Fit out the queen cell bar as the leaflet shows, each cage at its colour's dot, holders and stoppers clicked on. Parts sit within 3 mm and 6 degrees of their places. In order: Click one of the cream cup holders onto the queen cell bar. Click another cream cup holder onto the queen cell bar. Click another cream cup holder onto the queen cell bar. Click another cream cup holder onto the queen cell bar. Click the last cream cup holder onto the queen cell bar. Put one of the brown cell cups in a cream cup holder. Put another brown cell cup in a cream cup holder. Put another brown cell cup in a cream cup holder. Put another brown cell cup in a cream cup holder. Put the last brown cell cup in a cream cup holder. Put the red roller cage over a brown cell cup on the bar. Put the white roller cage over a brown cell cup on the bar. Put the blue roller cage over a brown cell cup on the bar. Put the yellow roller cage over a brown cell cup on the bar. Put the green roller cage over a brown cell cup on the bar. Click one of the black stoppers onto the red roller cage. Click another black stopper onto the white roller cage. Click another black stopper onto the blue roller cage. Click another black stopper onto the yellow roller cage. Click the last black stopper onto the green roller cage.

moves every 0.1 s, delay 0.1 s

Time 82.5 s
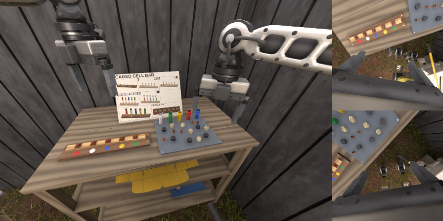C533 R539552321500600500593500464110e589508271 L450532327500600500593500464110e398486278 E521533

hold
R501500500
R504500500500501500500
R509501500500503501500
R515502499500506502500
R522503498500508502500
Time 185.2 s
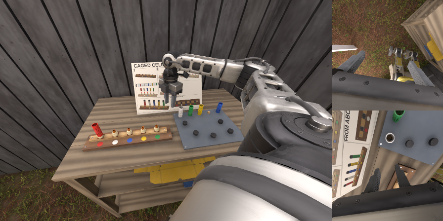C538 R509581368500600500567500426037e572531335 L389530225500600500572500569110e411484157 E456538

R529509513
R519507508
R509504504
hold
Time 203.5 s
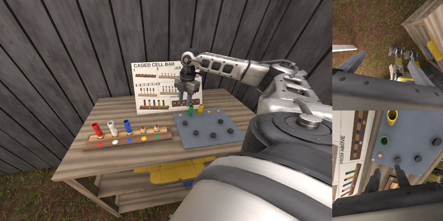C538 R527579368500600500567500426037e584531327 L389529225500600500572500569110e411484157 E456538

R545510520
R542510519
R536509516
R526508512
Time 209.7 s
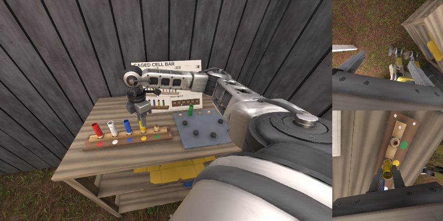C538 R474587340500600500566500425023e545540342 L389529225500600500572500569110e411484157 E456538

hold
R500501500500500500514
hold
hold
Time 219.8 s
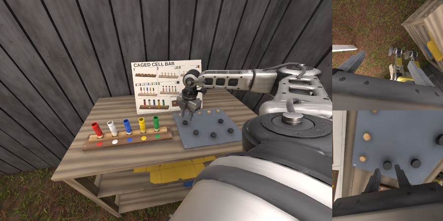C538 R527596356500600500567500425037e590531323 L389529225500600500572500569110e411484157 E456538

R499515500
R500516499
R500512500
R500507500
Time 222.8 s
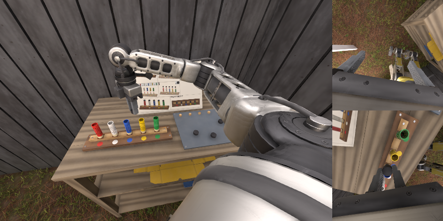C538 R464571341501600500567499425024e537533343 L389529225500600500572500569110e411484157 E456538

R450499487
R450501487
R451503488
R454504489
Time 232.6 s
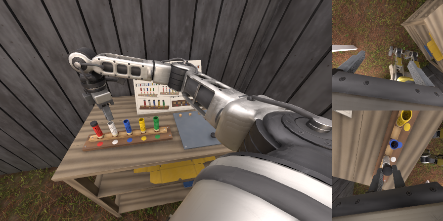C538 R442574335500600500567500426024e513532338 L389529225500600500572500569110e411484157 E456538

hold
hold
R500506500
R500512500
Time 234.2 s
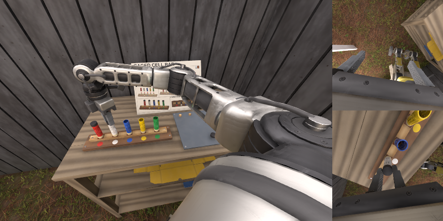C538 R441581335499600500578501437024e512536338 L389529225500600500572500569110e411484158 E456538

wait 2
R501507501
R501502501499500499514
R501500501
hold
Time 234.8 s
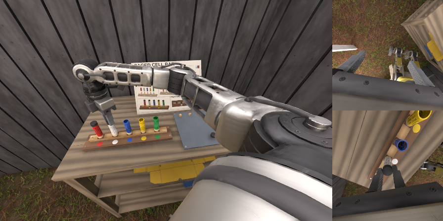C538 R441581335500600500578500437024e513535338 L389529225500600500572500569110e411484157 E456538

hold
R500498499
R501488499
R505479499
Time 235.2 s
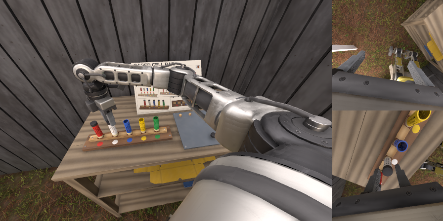C538 R441581335500600500578500437038e513535338 L389529225500600500572500569110e411484157 E456538

R521482496
R539492493
R551501493500501500500
R554505493500502500500
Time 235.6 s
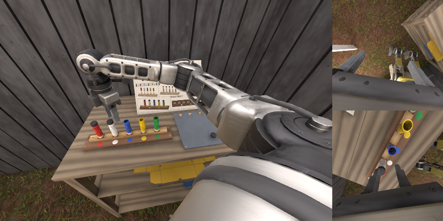C538 R450574333500600500578500437038e521533340 L389529225500600500572500569110e411484157 E456538

R555507494500502499500
R555509495500502499500
R555510496499502500500
R555510498499502500500
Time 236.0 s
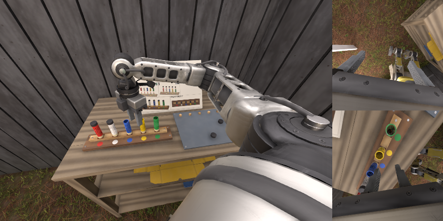C538 R474577331500600501576501435038e544535342 L389529225500600500572500569110e411484157 E456538

R554510499500502499500
R554511499500502499500
R554511501499503499500
R554511502
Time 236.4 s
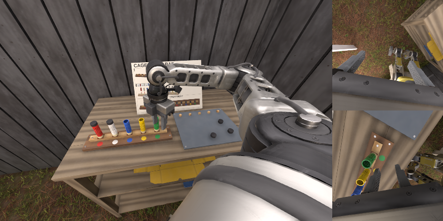C538 R497581330500600501574501433038e569535336 L389529225500600500572500569110e411484157 E456538

R554512503500502500500
R554513504500502500500
R554513505500502500500
R553513506500502499500e537483454
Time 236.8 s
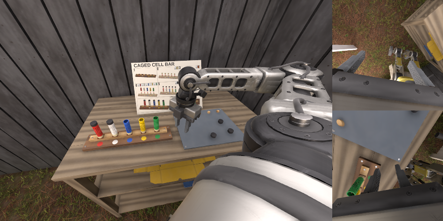C538 R521586331500600500572500430038e592529320 L389529225500600500572500569110e411484157 E456538

R553513507500503499500e530485454
R552513507500503500500e524487455
R548513507500502500500e518490461
R541512507500502500500e511491471
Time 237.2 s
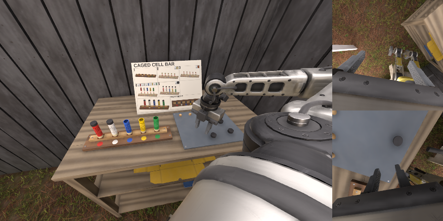C538 R544592333500600500569500428038e606522300 L389529225500600500572500569110e411484157 E456538

R530510505500502499500
R520507502500502499500
R510504501
hold
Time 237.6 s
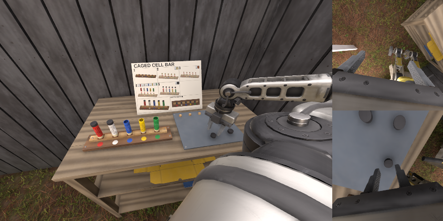C538 R557597335500600500567500426038e609519291 L389530225500600500572500569110e411484157 E456538

R500500500
hold
R500501500
R500508500
R500515500
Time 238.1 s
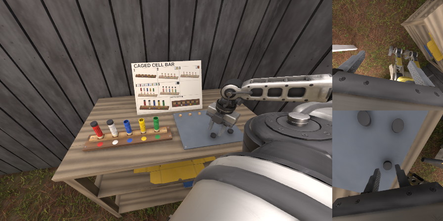C538 R558597335500600500567500426038e609519290 L389530225500600500572500569110e411484157 E456538

R499516500
R500513500
R500507500
R500503500
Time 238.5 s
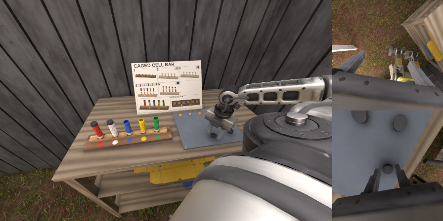C538 R558603335500600500567500426038e608520293 L389530225500600500572500569110e411484157 E456538

R500501500
hold
R500500500500500500462
hold
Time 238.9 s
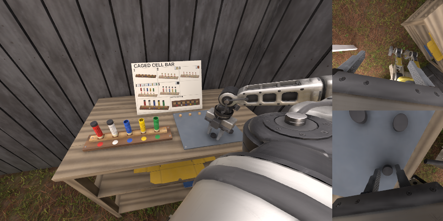C538 R558604335500600500567500426038e608520293 L389530225500600500572500569110e411484157 E456538

hold
hold
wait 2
R495491499
R487482497
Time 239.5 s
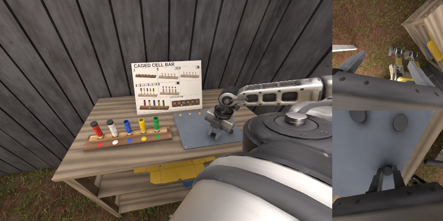C538 R558604335500600500567500426024e608520293 L389530225500600500572500569110e411484157 E456538

R475478494e498506507
R464478492
R457479493
R452481494
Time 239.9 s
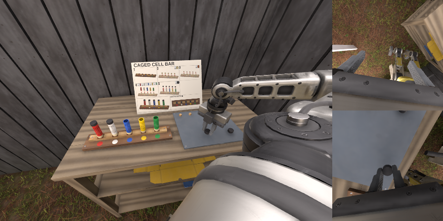C538 R546593333500600500567500426024e607521297 L389529225500600500572500569110e411484157 E456538

R450483495
R450483496
R450484498
R450485499
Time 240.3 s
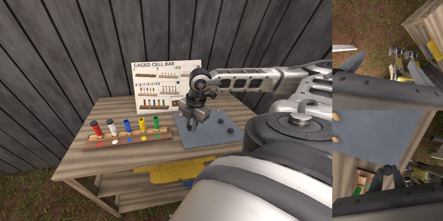C538 R524586331501600500567500426024e597527315 L389529225500600500572500569110e411484157 E456538

R449486500e453512540
R449486501e451507535
R449487502
R449488503
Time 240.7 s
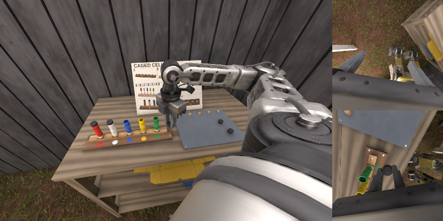C538 R505581331500600500567499425024e576533332 L389529225500600500572500569110e411484157 E456538

R449489505
R449489506
R449490507
R450492507
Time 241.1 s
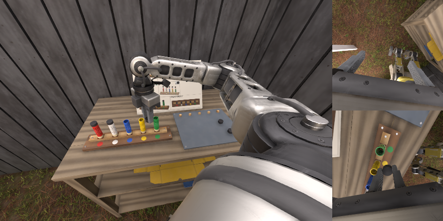C538 R483576333501600499567499426024e553534341 L389529225500600500572500569110e411484157 E456538

R454495507
R460498507
R470501505
R480502504
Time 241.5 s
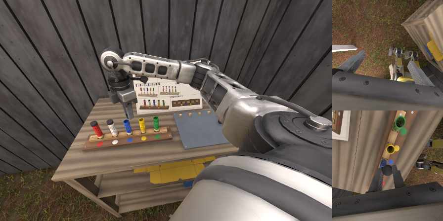C538 R461573337501600499567499426024e533534342 L389529225500600500572500569110e411484157 E456538

R490502502
hold
hold
hold
hold
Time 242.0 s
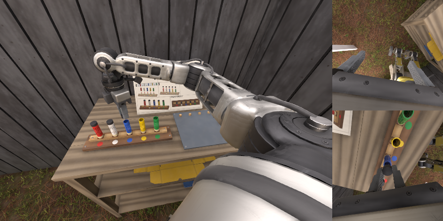C538 R457574337500600500567500426024e528534342 L389529225500600500572500569110e411484157 E456538

R500506500
R500512500
R500513500
R500510500
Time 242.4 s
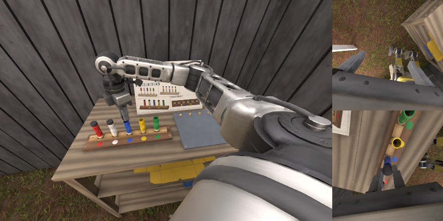C538 R457577337500600500567500426024e528535342 L389529225500600500572500569110e411484157 E456538

R500507500500497500500
R500505500500494500500
R500505500500492500500
R500505500500491500500
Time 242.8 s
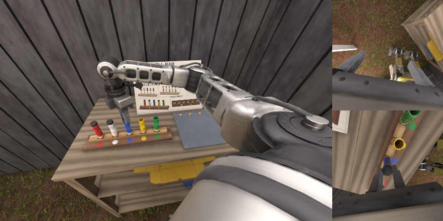C538 R458580337500600500571500430024e528536342 L389529225500600500572500569110e411484157 E456538

R500506500500493500500
R500509500500495500500
R500512500500497500500
R501515500
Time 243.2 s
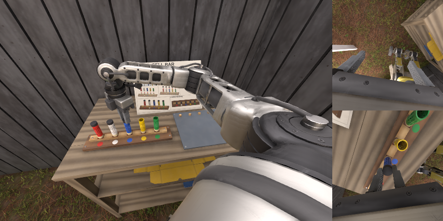C538 R457581338499600501577501437024e528537342 L389529225500600500572500569110e411484158 E456538

hold
hold
hold
R501507501
R501501501499500499514
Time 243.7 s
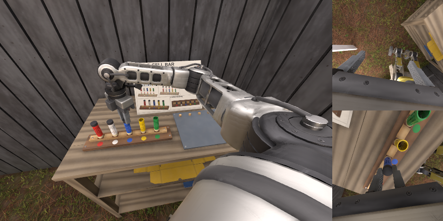C538 R457581338499600501578501437024e528537342 L389530225500600500572500569110e411484158 E456538

R501500500
R500500500
hold
R500497500
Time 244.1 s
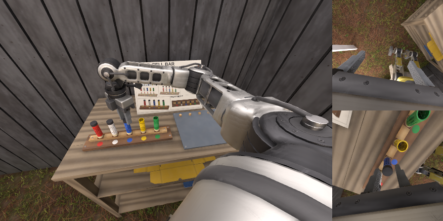C538 R458581337500600500578500437038e529537342 L389529225500600500572500569110e411484157 E456538

R501488500
R506479501
R523483505
R541493508
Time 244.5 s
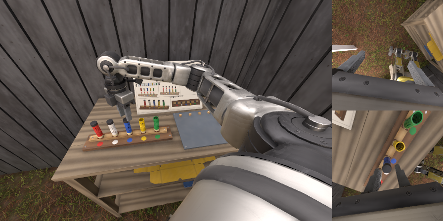C538 R460575338500600500578500437038e529535342 L389529225500600500572500569110e411484157 E456538

R551501510500501500500
R554505510500502500500
R555507510500502500500
R555508510500502500500
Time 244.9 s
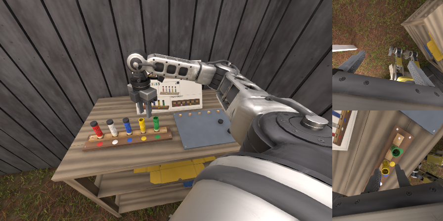C538 R482576342500600500577500436038e550535342 L389529225500600500572500569110e411484157 E456538

R555509511500502499500
R554510510500502499500
R554510510500502500500
R554510510500502500500
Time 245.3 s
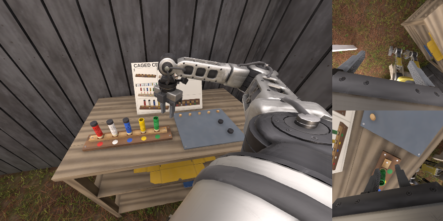C538 R505580346500600501575501434038e573534334 L389529225500600500572500569110e411484157 E456538

R555511511499503499500
R554512511
R554512511500502500500
R554512510500502500500e530490466
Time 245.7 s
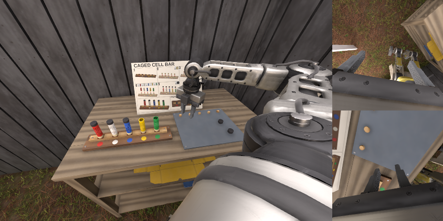C538 R529584351500600500573500431038e592529321 L389529225500600500572500569110e411484157 E456538

R554512510500502500500e525493467
R554513510500502500500
R554514510500502499500
R553513510500502499500
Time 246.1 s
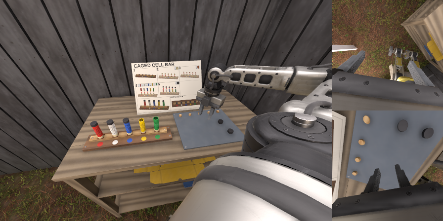C538 R553590355500600500570500429038e603525306 L389530225500600500572500569110e411484157 E456538

R548512509500503500500
R542512508
R531510506501502499500
R520507504501502499500
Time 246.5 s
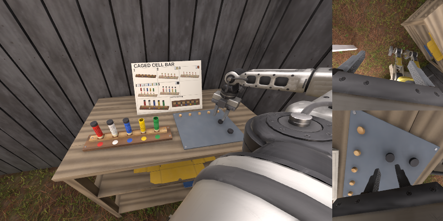C538 R572596358499600500568500427038e607522298 L389530225500600500572500569110e411484157 E456538

R510503502
hold
R500500500
hold
R499502500
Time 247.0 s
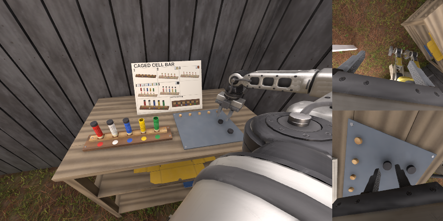C538 R576597359500600500567500426038e607522297 L389530225500600500572500569110e411484157 E456538

R499508500
R499515501e499504503
R499516501e498505505
R499513500e499503503
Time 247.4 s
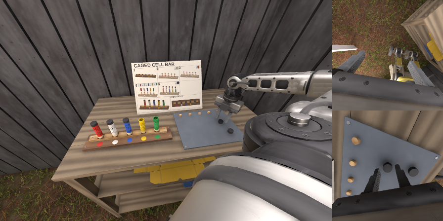C538 R576601359500600500567500426038e607522298 L389529225500600500572500569110e411484157 E456538

R500508499
hold
R500501500
R501501500500500500462
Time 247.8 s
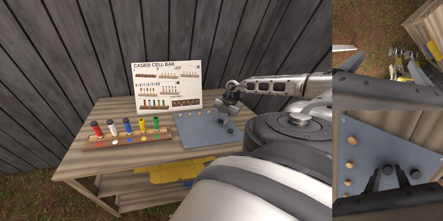C538 R576604359500600500567500426038e606523299 L389529225500600500572500569110e411484157 E456538

hold
R500500500
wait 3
R494491499
R487481498
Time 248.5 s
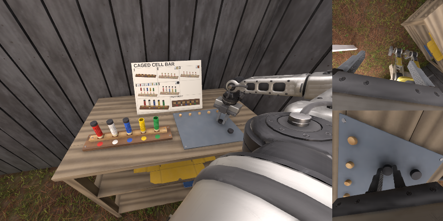C538 R576604359500600500567500426024e606523299 L389529225500600500572500569110e411484157 E456538

R474477495
R463479493
R455480491
R451481490
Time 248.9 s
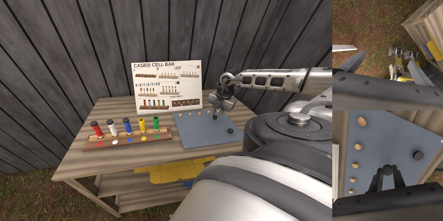C538 R563594357500600501567500426024e606522300 L389529225500600500572500569110e411484157 E456538

R450482490
R450483490
R449485490
R449485490
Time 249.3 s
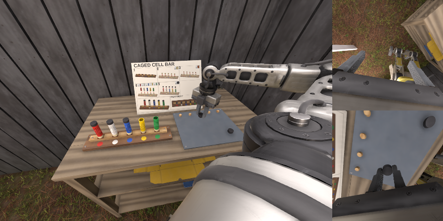C538 R541586353501600501567500426024e601525309 L389529225500600500572500569110e411484157 E456538

R449486490
R449486490
R448487490
R448488490e459507531 Le500500499
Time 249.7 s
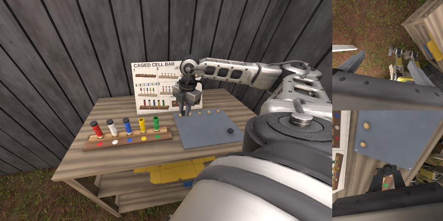C538 R519580348501600500567500426024e589530323 L389529225500600500572500569110e411484157 E456538

R448489490
R448488490
R448490490
R449492490
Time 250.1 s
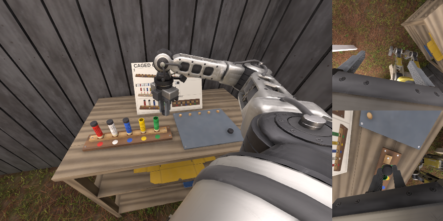C538 R496575344501600500567500426024e569533336 L389530225500600500572500569110e411484157 E456538

R453495491
R459497492
R470500494
R480502496
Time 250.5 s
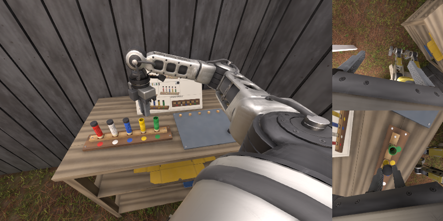C538 R477573340501600500567500426024e549534342 L389530225500600500572500569110e411484157 E456538

R490502498
hold
hold
hold
hold
